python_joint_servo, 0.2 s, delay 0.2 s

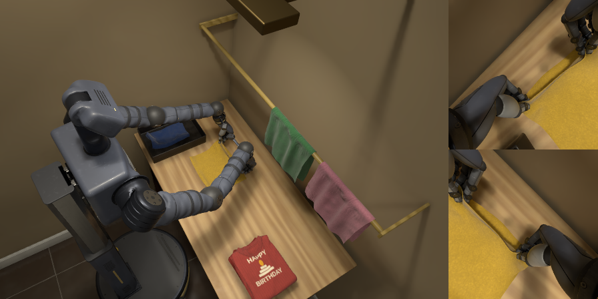R joints 47 1 -40 45 29 -70 25, 619 -53 858, -40 9 -91, 92 7 -39, 0, tips 15 41 125, 22 50 126, 3 49 126, -12 47 122, -27 49 109. L joints 53 4 -35 31 38 -66 -6, 646 134 859, -41 2 -91, -86 32 39, 0, tips 16 -41 125, 22 -51 126, 3 -47 126, -13 -47 122, -28 -49 109. Torso joints 836. Base. Camera -33 -696 2248, 38 45 -81, 80 -60 4
right.servo_j([0.815, 0.022, -0.692, 0.793, 0.500, -1.220, 0.437])
right.gripper.move(0.000)
right.move_thumb(0.015, 0.041, 0.125)
right.move_index(0.022, 0.050, 0.126)
right.move_middle(0.003, 0.049, 0.126)
right.move_ring(-0.012, 0.047, 0.122)
right.move_little(-0.027, 0.049, 0.109)
left.servo_j([0.928, 0.075, -0.610, 0.545, 0.663, -1.155, -0.097])
left.gripper.move(0.000)
left.move_thumb(0.016, -0.041, 0.125)
left.move_index(0.022, -0.051, 0.126)
left.move_middle(0.003, -0.047, 0.126)
left.move_ring(-0.013, -0.047, 0.122)
left.move_little(-0.028, -0.049, 0.109)
torso.move(0.836)
base.move(0.000, 0.000, 0.000)

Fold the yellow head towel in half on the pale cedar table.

right.servo_j([0.782, 0.026, -0.694, 0.787, 0.463, -1.135, 0.472])
right.move_thumb(0.017, 0.063, 0.117)
right.move_index(0.020, 0.038, 0.121)
right.move_middle(0.004, 0.043, 0.123)
right.move_ring(-0.012, 0.048, 0.122)
left.servo_j([0.886, 0.083, -0.595, 0.555, 0.663, -1.075, -0.095])
left.move_thumb(0.016, -0.050, 0.122)
left.move_index(0.020, -0.043, 0.123)
left.move_middle(0.005, -0.044, 0.124)
